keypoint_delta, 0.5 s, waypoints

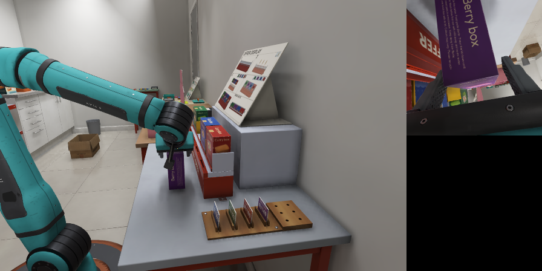R -101 285 724, -12 67 73, -99 -1 -15, 79. Camera 399, 0 29 96, 100 2 0

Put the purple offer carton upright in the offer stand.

R487465580525572374516574373
